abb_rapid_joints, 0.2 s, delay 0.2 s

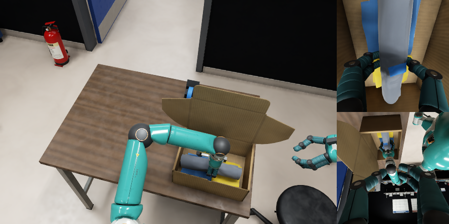R joints 156 93 -85 77 -29 103 42, 439 -266 390, -1 70 -71, -100 0 1, 25, tips 0 -22 146, 12 21 147, -12 21 147. L joints 140 42 -93 99 -75 77 84, 486 -18 63, 13 1 -99, 99 -1 13, 49, tips 0 34 146, 12 -32 147, -12 -32 147. Torso joints 351. Base. Camera -82 41 1184, 58 15 -80, 27 -96 1
T_ROB_R: MoveAbsJ [155.9,92.8,-85.1,77.2,-28.8,103.1,42.1], vmax, fine, tool0;
T_ROB_R: g_MoveTo 25.2;
T_ROB_R: Set_thumb [0.0,-21.7,145.8];
T_ROB_R: Set_index [11.5,20.7,147.2];
T_ROB_R: Set_middle [-11.5,20.6,147.0];
T_ROB_L: MoveAbsJ [140.5,42.1,-93.3,99.2,-75.0,77.5,83.5], vmax, fine, tool0;
T_ROB_L: g_MoveTo 49.0;
T_ROB_L: Set_thumb [0.0,34.1,145.7];
T_ROB_L: Set_index [11.5,-32.0,147.2];
T_ROB_L: Set_middle [-11.5,-32.0,146.9];
Set_torso [351.1];
Set_base [0.0,0.0,0.0];

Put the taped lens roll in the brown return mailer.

T_ROB_R: MoveAbsJ [155.9,92.9,-85.1,77.3,-28.8,103.1,42.1], vmax, fine, tool0;
T_ROB_R: Set_thumb [0.0,-21.0,145.7];
T_ROB_R: Set_index [11.5,20.3,147.2];
T_ROB_R: Set_middle [-11.5,20.7,147.0];
T_ROB_L: MoveAbsJ [140.1,41.9,-93.4,99.4,-75.4,77.1,83.9], vmax, fine, tool0;
T_ROB_L: g_MoveTo 34.3;
T_ROB_L: Set_thumb [0.0,11.5,139.7];
T_ROB_L: Set_index [11.5,-14.9,143.2];
T_ROB_L: Set_middle [-11.5,-14.8,142.8];
Set_base [0.0,0.1,0.0];
